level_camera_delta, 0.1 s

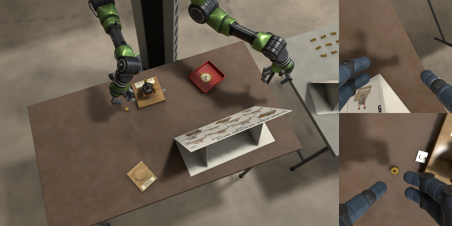R -227 1242 610, 0 100 1, 77 0 64, 21, tips 0 -20 146, 12 19 147, -12 19 147. L 476 1196 687, 0 100 0, 96 0 -26, 64, tips 0 41 145, 12 -40 147, -12 -41 147. Base. Camera 1341, -1 92 40, 100 1 0

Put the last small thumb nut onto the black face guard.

R497532497499500500499t500501500i500501500m500501500 L500500500500500500501t500500500i500500500m500500500 B500500500
